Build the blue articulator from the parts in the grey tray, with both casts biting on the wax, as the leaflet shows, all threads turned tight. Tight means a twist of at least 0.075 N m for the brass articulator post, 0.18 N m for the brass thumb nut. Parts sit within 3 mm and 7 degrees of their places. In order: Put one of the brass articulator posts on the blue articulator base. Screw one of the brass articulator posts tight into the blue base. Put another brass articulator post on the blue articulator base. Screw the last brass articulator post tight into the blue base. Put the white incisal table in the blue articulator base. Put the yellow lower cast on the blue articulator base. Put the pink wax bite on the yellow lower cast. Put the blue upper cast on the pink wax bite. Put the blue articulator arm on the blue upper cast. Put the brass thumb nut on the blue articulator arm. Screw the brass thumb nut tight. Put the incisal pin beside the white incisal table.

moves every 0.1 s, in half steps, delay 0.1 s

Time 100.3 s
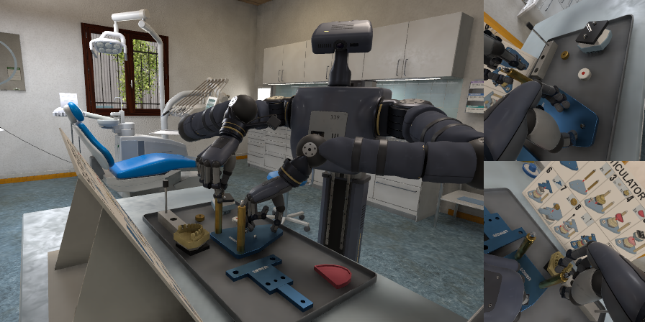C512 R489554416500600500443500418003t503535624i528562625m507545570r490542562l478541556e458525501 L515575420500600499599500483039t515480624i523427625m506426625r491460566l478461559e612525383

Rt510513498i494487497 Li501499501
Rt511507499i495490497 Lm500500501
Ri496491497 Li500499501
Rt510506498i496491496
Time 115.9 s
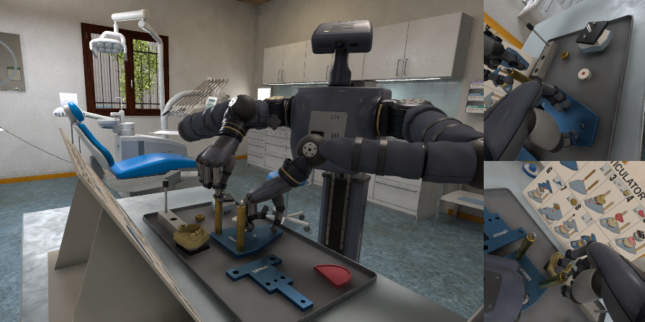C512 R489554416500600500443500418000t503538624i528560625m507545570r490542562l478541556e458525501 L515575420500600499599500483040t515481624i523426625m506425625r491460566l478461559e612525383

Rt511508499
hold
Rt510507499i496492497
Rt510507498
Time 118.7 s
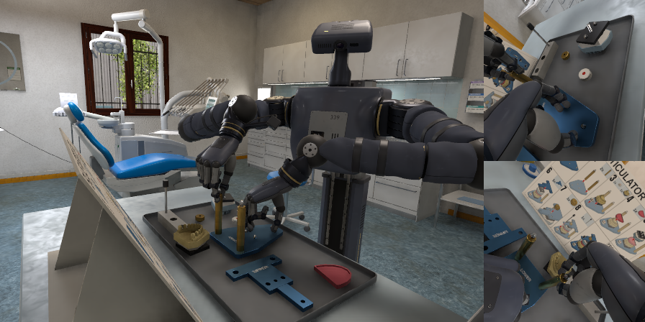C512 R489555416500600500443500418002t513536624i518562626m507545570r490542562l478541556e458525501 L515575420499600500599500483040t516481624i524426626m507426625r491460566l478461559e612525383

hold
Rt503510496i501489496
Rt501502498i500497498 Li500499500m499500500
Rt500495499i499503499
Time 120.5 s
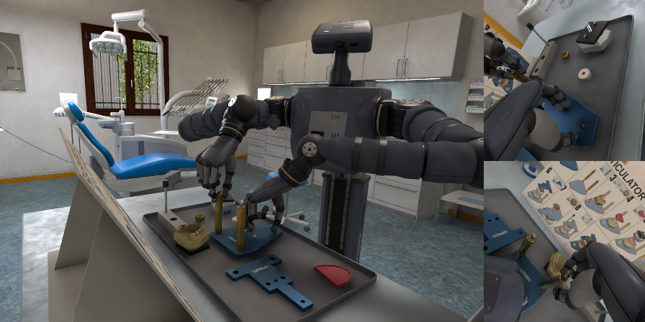C512 R489554415500600500443500418012t515528624i515566626m506543574r490541565l478539559e458525501 L515575420500600499599500483040t515480625i524426625m507426625r491460566l478461559e612525383

R496502495
R497502497 Lm500499500
hold
Lt502499500i499500500
Lm499500500
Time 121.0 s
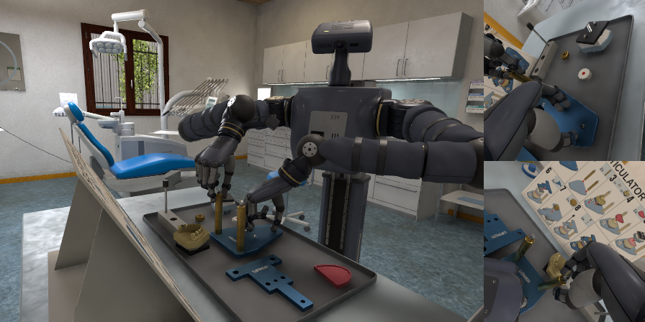C512 R488554415500600500443500418012t515528624i515566626m506543574r490540566l479539560e458525501 L515575420500600499599500483040t515481624i523426625m506425625r491460566l478461559e612525383

hold
hold
R497504497
R494504495
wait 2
R499502498t500502500i500498500 Lm501500500
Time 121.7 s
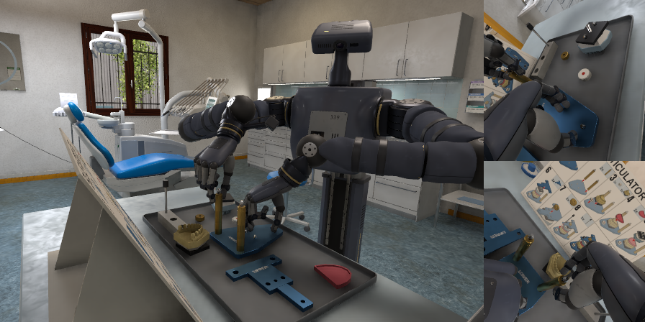C512 R488555415500600500443500418012t515528624i515566626m506543574r490540566l479539560e458525501 L515575420500600499599500483040t515481624i523426625m506426625r491460566l478461559e612525383

Rt500505500i500494500
Rt500505500
Rt500502500i500494500 Li501500501m500500501
Rt500499500i501494500
Rt500502499i500498499
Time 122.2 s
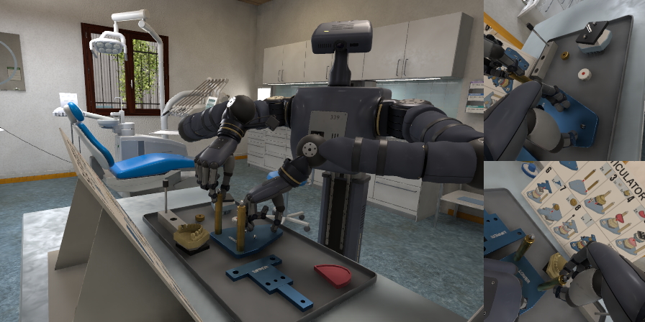C512 R488555415500600500443500418006t515530625i515560626m506543574r490540566l479539560e458525501 L515575420500600499599500483040t515481624i524426625m507426625r491460566l478461559e612525383

Rt501507498i501495498m500500499r500500499l500500499
Rt501513497i501492497m500500497r500500497l500500498 Lt502498500i500499500
Rt501514496i502489496l501500497
Rm500500497r500500497 Lm500499500
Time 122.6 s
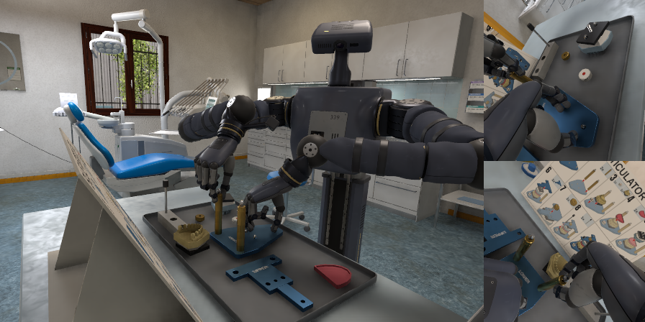C512 R488555415500600500443500418005t515531624i516559625m506544574r490540565l479539559e458525501 L515575420499600500599501483040t515481624i524426626m507426626r491460566l478461559e612525383

Rm500500497r500500497l501501497
Rt501512497m500500497r500500497 Li500499500
Rm500500497r500500497l500500498
Rm500500497r500500497l500500498
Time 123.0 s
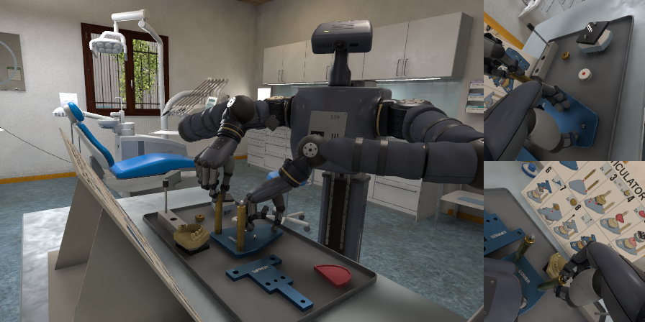C512 R488555415500600500443500418005t515532624i516558625m506544569r490540561l479540555e458525501 L515575420499600500599501483040t515481624i524426626m507426625r491460566l478461559e612525383

Lt502498501m499499500
Rm500500497r500501497l500501498
hold
Rm500500497
Rm500500497r499501499l500501499 Lt502498500m501501500
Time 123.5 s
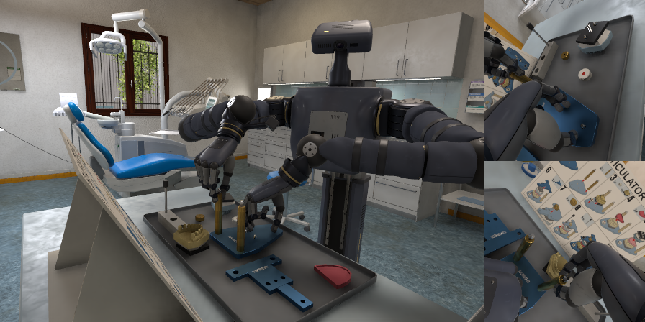C512 R488555415500600500443500418005t515532624i516558625m506544566r490541557l479540552e458525501 L515575420500600499599500483040t515480625i524426626m506425625r491460566l478461559e612525383

hold
hold
Rm500501499r500502499l500501499 Li499499500
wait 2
Rt501509497i501491497m500500501r500499501l500500501 Li500499500
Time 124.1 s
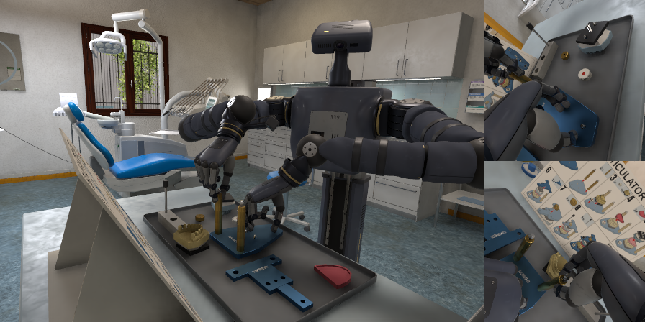C512 R488555415500600500443500418005t515532624i516558625m506545562r490543556l478542551e458525501 L515575420500600499599500483040t515480624i523425625m507426625r491460566l478461559e612525383

Rt500498500i500502500m500499502r500499502l500499502
Rt499495500i501505500m500499503r500499503
Rt496497500i505504500m500499503l501499502
Rt491500500i509500500r500499502 Lt502499500m499500500
Rt488504500i511496500m500500502l501500502
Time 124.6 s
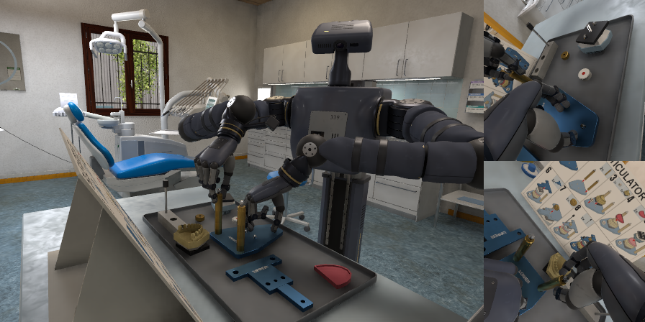C512 R488555415500600500443500418010t511528624i521562625m506544566r490542559l478541553e458525501 L515575420500600499599500483040t515480624i523425625m506426625r491460566l478461559e612525383

Rt490506500i509494500r500500502
Rt497508500i502493499m500500502
Rt505510499i496490498r500500501l500500501 Li501500500
Rt510512498i493487496
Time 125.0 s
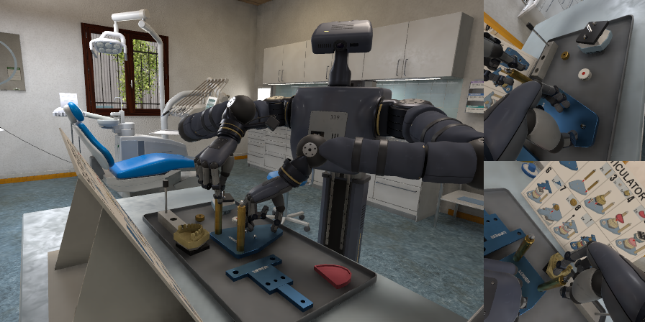C512 R488555415500600500443500418000t504536625i527554625m506544568r490542561l479541555e458525501 L515575420500600499599500483040t515481624i523426625m506426625r491460566l478461559e612525383

Rt511507499i495491497r500500501
Ri496492497m500500501 Lm501499500
Rt511507499i496492497r500500501
Rt511508498i496492496
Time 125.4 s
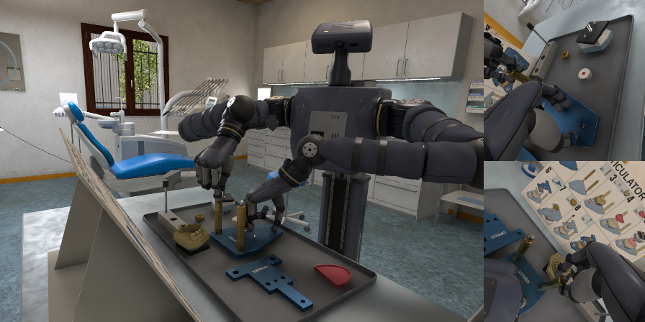C512 R488555415500600500443500418000t506535625i525554625m506544569r490542561l478541555e458525501 L515575420500600499599500483040t515481624i524426625m506426625r491460566l478461559e612525383

Rt511509497i496491496l500500501
Rt511510496i496491495
Rt511511496i496490495
Rt510512496
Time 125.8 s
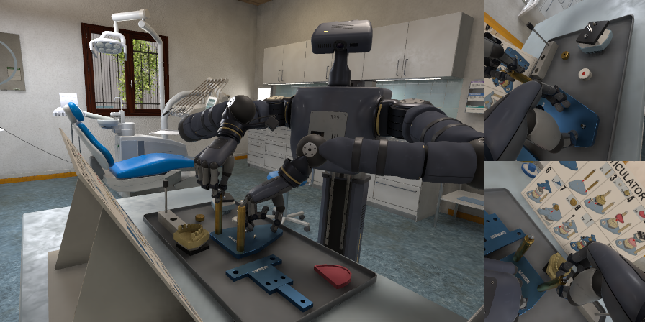C512 R488555415500600500443500418003t510532624i520557625m506544569r490542562l478541556e458525501 L515575420500600499599500483040t515481624i524426625m507425625r491460566l478461559e612525383

Rt509513496i498489496 Li499500501m500500501
Rt505500500i498501500 Lt501498501
Rt503497500i498504500
Rt502496500i499505500
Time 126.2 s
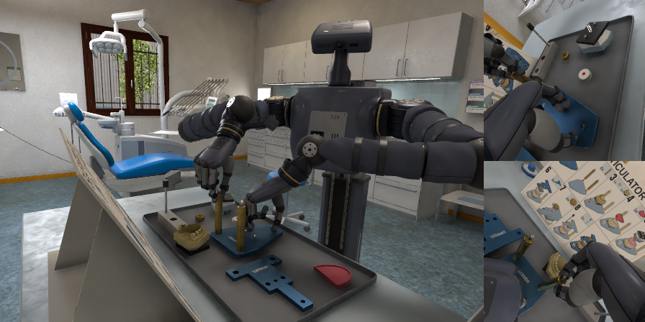C512 R488555415500600500443500418007t515530625i516560625m506544569r490542562l478541556e458525501 L515575420499600500599500483040t515481625i523426626m507426626r491460566l478461559e612525383

Rt499497500i502504500 Li500499500
Rt493499500i507501500 Li500499500
Rt488503500i511497500
Rt487506500i511494500
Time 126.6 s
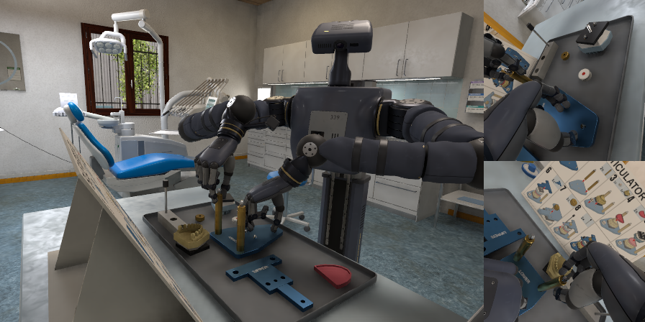C512 R488555415500600500443500418011t512528625i520562625m506544569r490542562l478541556e458525501 L515575420500600499599500483040t515481625i523426626m507426626r491460566l478461559e612525383

Rt493508500i506493500 Lm499500500
Rt502510499i499491498 Lt502498500
Rt509512499i494488497
Rt510511498i493488496 Li501499499m500500499
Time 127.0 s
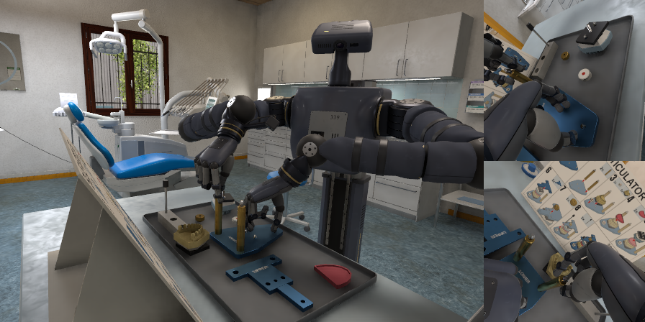C512 R488555415500600500443500418000t504537625i526553625m506544569r490542562l478541556e458525501 L515575420500600499599500483040t515481625i523426626m506426626r491460566l478461559e612525383

Rt511507499i496492497
Ri497492497 Lt502499500
Rt511507498i496492496
Rt511508497 Lt502499500i499501501m500500501
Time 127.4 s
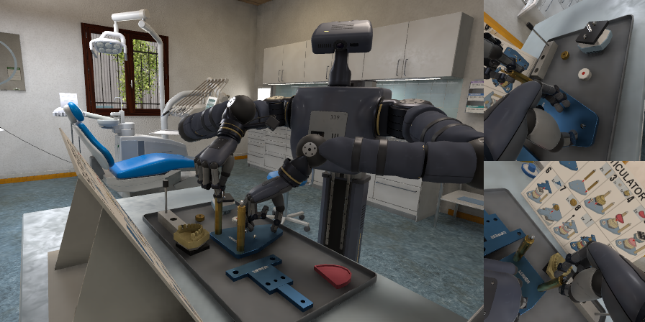C512 R488555415500600500443500418000t506535625i524554625m506544569r490542562l478541556e458525501 L515575420500600499599500483040t515480624i524425625m506426625r491460566l478461559e612525383

Rt511509497i495491496 Lt502499500
Rt511511497i496490496
Rt511512496 Lm501499500
Rt510513496i498489496
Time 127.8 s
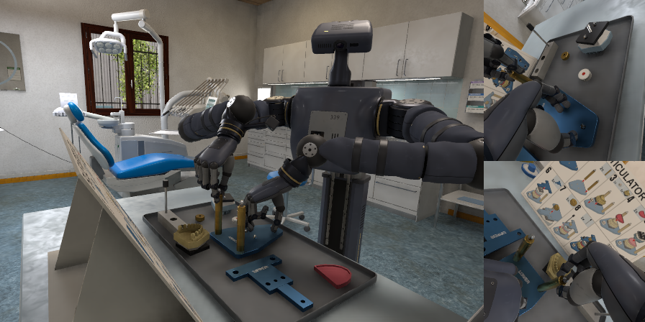C512 R488555415500600500443500418004t511532625i519557626m506544569r490542562l478541556e458525501 L515575420499600500599501483040t515481624i524426626m506426625r491460566l478461559e612525383

hold
Rt504498500i498503500
Rt503496500i499505500 Li500499500
Rt501496500
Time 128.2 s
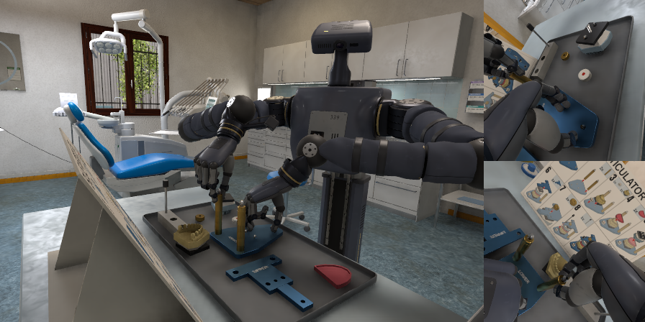C512 R488555415500600500443500418006t515530625i516559626m506544569r490542562l478541556e458525501 L515575420499600500598501483041t515481624i524426626m507425625r491460566l478461559e612525383

Rt495498500i504503500 Lt503498500
Rt489502500i509499500
Rt487505500i512495500 Lm499501500
Rt491507499i509493499 Lt503498501
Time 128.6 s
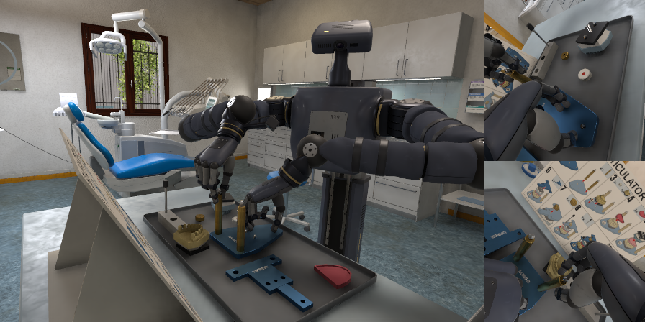C512 R488555415500600500443500418009t509528625i522562626m506544569r490542562l478541556e458525501 L515575420499600500598501483041t515481624i524426625m507425625r491460566l478461559e612525383

Rt498508499i502492498
Rt506511499i496490497
Rt510512498i494488496 Li499500500
Rt511507500i495492498
